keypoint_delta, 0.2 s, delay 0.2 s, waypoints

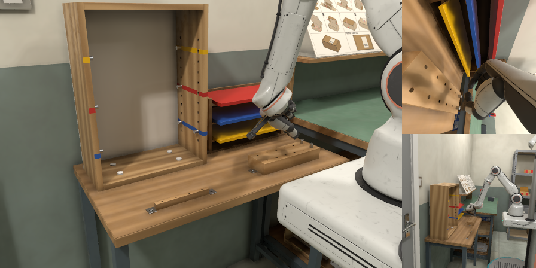R 303 385 1064, 66 68 31, -30 -14 94, 4, tips 25 48 154, 26 85 156, 9 62 105, -14 57 94, -30 56 84. Base. Camera 480, 0 35 94, 100 0 0

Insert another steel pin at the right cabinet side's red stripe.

R568496537461535487470533479t500500500i500500500m500499500r500500501l500500501 B500500500
